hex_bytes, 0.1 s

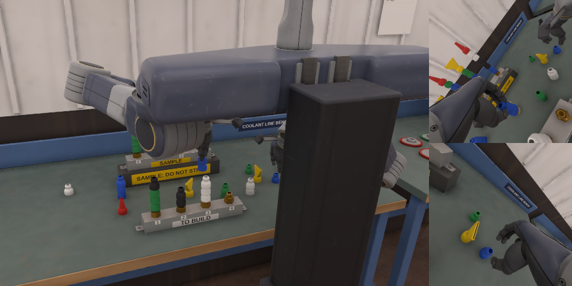R 250 638 1268, 10 99 9, -10 -8 99, 38, tips 15 20 124, 24 74 126, 6 74 125, -10 40 66, -22 39 59. L -27 519 1104, -10 99 10, -4 10 -99, 12, tips 15 -31 124, 24 -57 125, 6 -58 126, -10 -43 56, -22 -42 51. Base. Camera 1555, 1 40 92, 100 -2 0

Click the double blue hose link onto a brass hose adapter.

80080080080080080099B80080080080080080080080080080080080080080080092D87A811806816872FFF800800800800800800800800800800800800800800800800800800
